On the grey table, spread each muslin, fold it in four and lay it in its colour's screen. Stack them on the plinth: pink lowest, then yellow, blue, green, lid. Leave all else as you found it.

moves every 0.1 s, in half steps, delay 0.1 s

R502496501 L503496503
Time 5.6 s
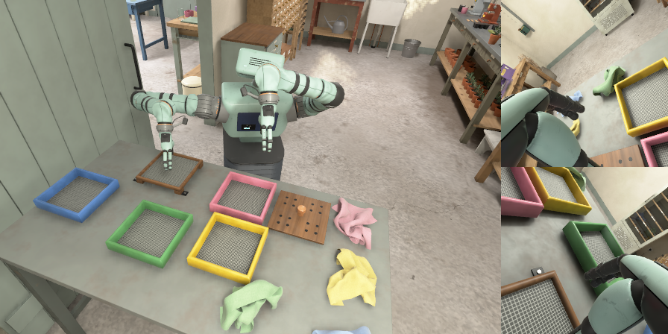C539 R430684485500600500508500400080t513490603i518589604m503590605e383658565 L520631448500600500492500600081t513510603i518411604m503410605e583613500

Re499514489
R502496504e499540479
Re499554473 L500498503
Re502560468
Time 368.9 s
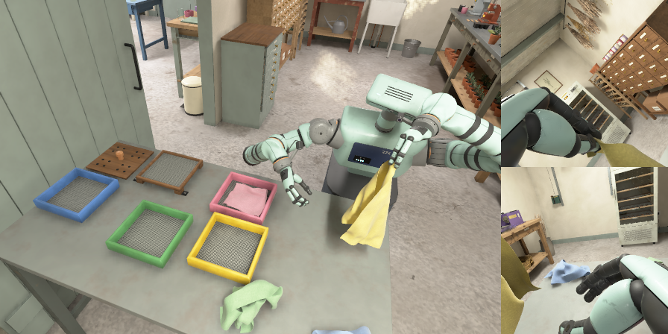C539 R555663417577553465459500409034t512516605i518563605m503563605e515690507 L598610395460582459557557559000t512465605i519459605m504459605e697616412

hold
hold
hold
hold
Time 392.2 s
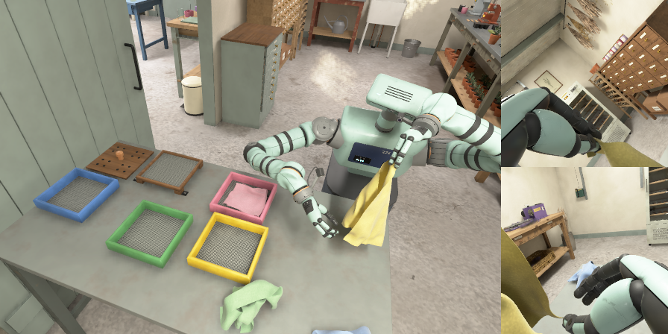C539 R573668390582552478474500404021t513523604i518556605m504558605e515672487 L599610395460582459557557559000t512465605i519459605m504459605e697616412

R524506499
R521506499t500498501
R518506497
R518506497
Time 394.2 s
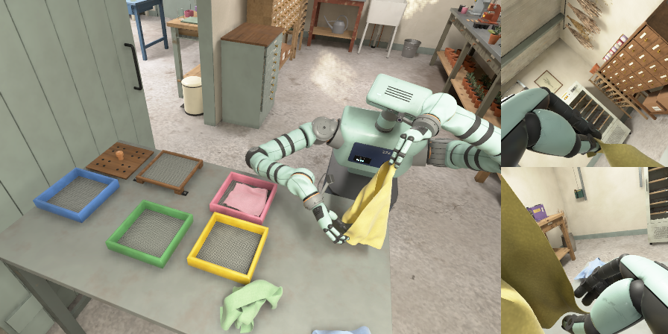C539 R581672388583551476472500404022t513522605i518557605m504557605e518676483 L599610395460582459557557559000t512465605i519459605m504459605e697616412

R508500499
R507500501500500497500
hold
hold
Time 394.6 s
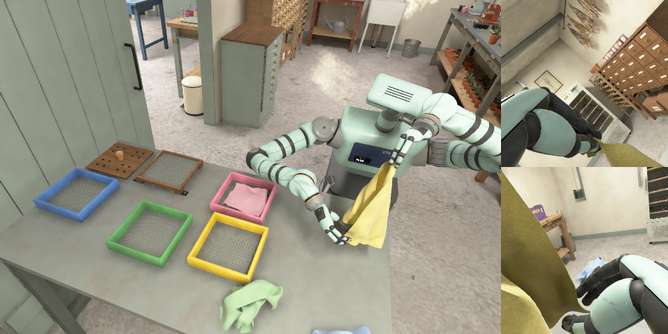C539 R582673388583549475472500404022t513522605i518557605m504557605e518676483 L599610395460582459557557559000t512465605i519459605m504459605e697616412

hold
hold
hold
hold
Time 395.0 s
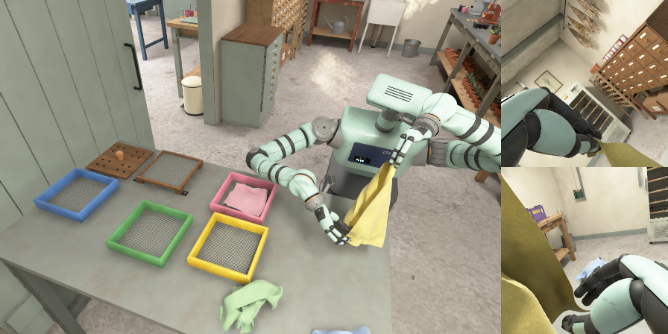C539 R582673388583550475472500404022t513522605i518557605m504557605e518676483 L599610395460582459557557559000t512465605i519459605m504459605e697616412

hold
Rt500505500i500496500m500496500
Rt500506500
Rt500506500i500495500m500495500
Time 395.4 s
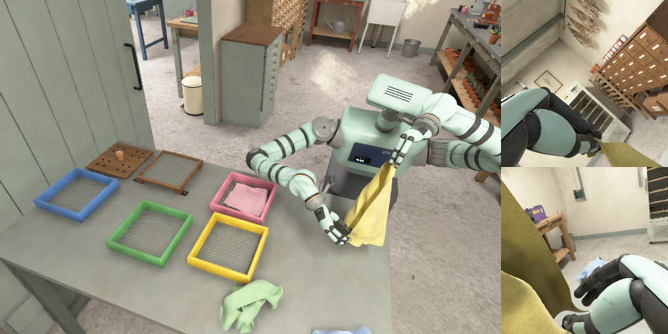C539 R582673388583550475472500404019t513524605i518555605m504555605e518676483 L599610395460582459557557559000t512465605i519459605m504459605e697616412

Rt500506500i500495500m500495500
Rt500505500i500495500m500495500
Rt500505500i500495500m500495500
Rt500505500i500495500m500495500
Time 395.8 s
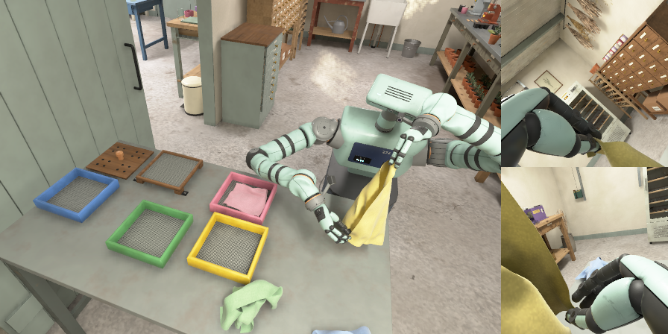C539 R582673388583550475472500404006t513530605i518549605m504549605e518676483 L599610395460582459557557559000t512465605i519459605m504459605e697616412

Rt500506500i500495500m500495500
Rt500506500i500495500m500495500
Rt500506500i500494500m500495500
Rt500507499i500493499m500494500
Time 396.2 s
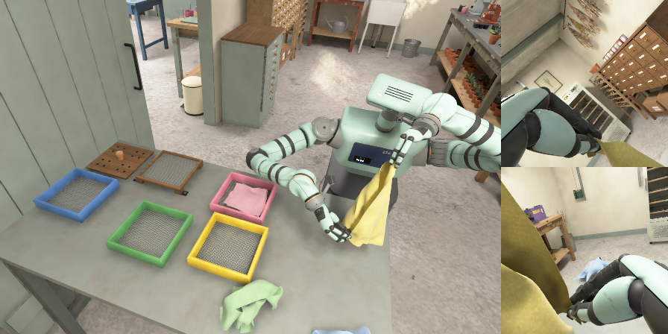C539 R582673388583550475472500404000t513534606i518546606m504545606e518676483 L599610395460582459557557559000t512465605i519459605m504459605e697616412

Ri500493498m500494500
Rt501509497m500498499
Rt501514496i498492497m500497498
Rt502519493i498489495m500496496
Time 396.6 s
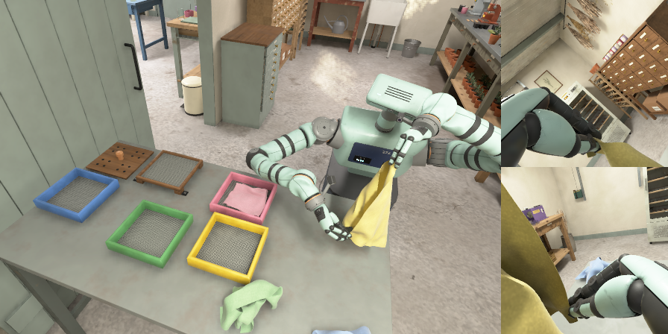C539 R582673388583550475472500404000t512538605i518541605m503541606e518676483 L599610395460582459557557559000t512465605i519459605m504459605e697616412

Ri498490496
hold
hold
hold
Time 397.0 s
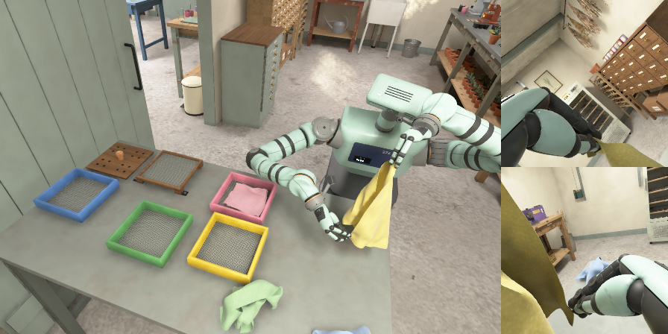C539 R582673388583550475472500404000t511541604i518541605m503542605e518676483 L599610395460582459557557559000t512465605i519459605m504459605e697616412

Ri499490496
hold
hold
hold
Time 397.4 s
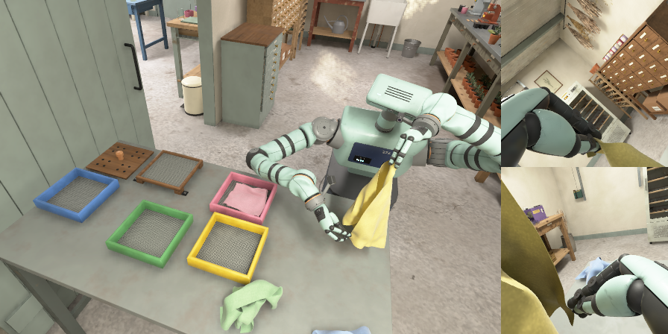C539 R582673388583550475472500404000t511542604i519540605m503542605e518676483 L599610395460582459557557559000t512465605i519459605m504459605e697616412

hold
hold
hold
hold
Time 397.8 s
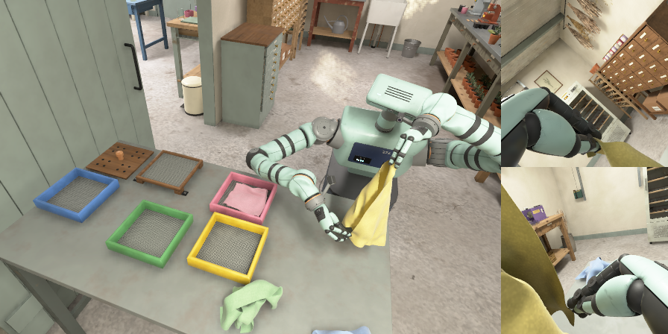C539 R582673388583550475472500404000t511542604i519540605m503542605e518676483 L599610395460582459557557559000t512465605i519459605m504459605e697616412

Rt502498500i499501500m501500500
Rt502495500
Rt503513495i497491496m501494498
Rt503516494
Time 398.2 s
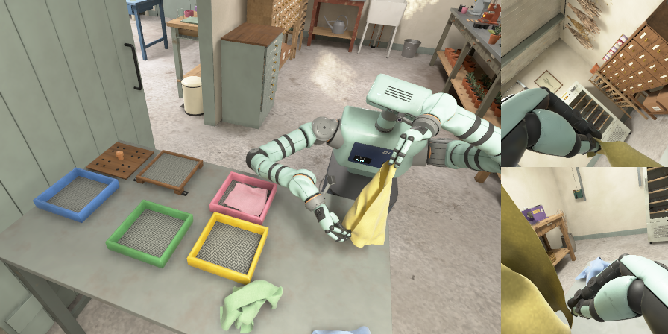C539 R582673388583550475472500404000t511538604i518540605m503542606e518676483 L599610395460582459557557559000t512465605i519459605m504459605e697616412

hold
hold
Rm501493496
hold
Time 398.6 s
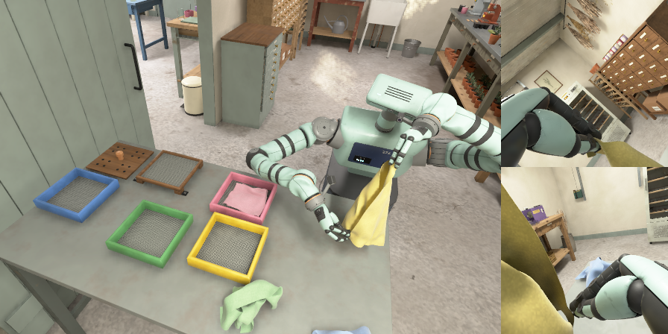C539 R582673388583550475472500404000t508539604i515539604m502543607e518676483 L599610395460582459557557559000t512465605i519459605m504459605e697616412

hold
Rt504498500i502503501m501499498
Rm501499499
Rt504498500
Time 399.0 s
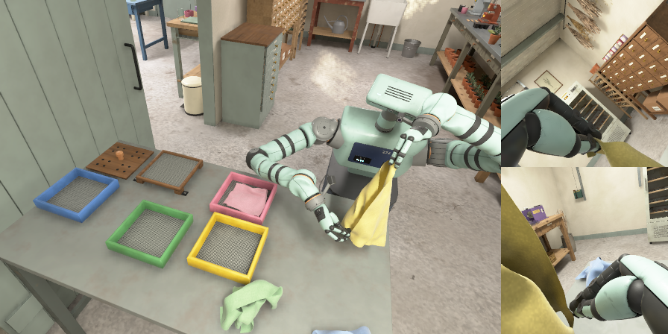C539 R582673388583550475472500404000t509538604i516539604m502543606e518676483 L599610395460582459557557559000t512465605i519459605m504459605e697616412

Rt504502500i501501501m501498499
Rt504503499i501500500m501497498
Rt505516495i499492497m501493497
Rt504517494i499491496
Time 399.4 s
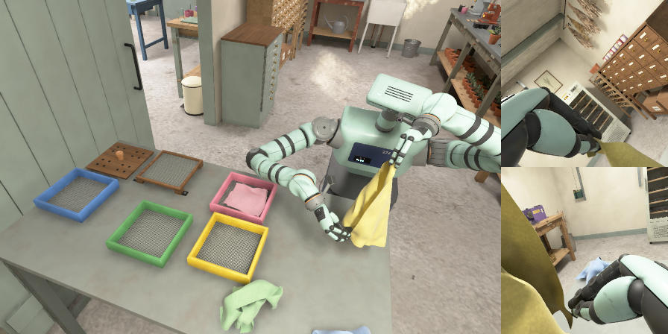C539 R582673388583550475472500404000t510539604i518540605m503543606e518676483 L599610395460582459557557559000t512465605i519459605m504459605e697616412

Rt504516495
hold
hold
hold
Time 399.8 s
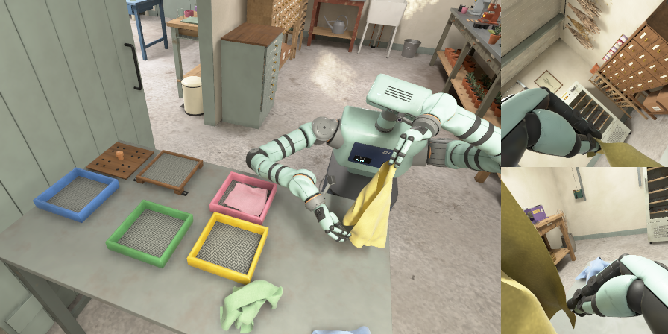C539 R582673388583550475472500404000t511542604i519539604m503543607e518676483 L599610395460582459557557559000t512465605i519459605m504459605e697616412

hold
Rt502495501i499502501m500499499
Rt501495500i499503501
hold
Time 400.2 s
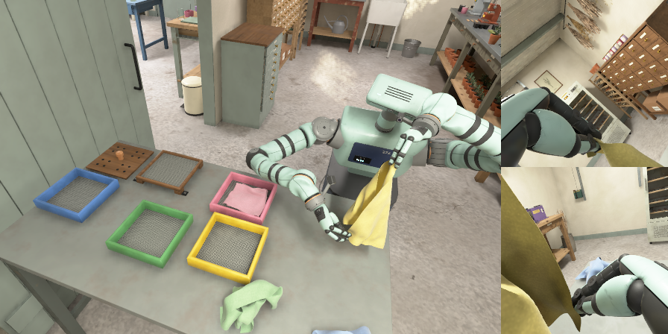C539 R582673388583550475472500404000t511540604i519541605m503543607e518676483 L599610395460582459557557559000t512465605i519459605m504459605e697616412

Ri500501500m500499499
Rt501499500
Rt501501499i501500500m500498499
Rt502505499i500498499m500496499
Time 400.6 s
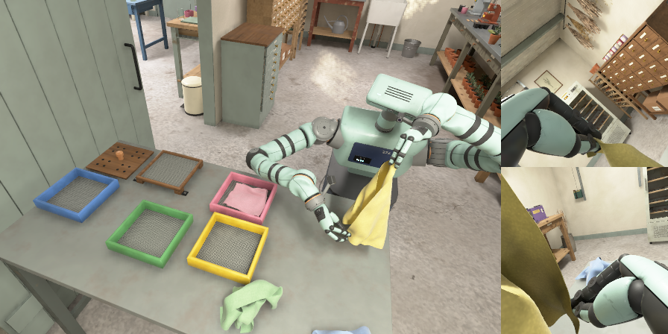C539 R582673388583550475472500404000t510538604i518539605m503543606e518676483 L599610395460582459557557559000t512465605i519459605m504459605e697616412

Rt503513497i499495498m500494498
Rt503517495i499493497m501493497
Rt502501500i500504501m500500499
Rt501496500
Rt502508497i498498499m500496498
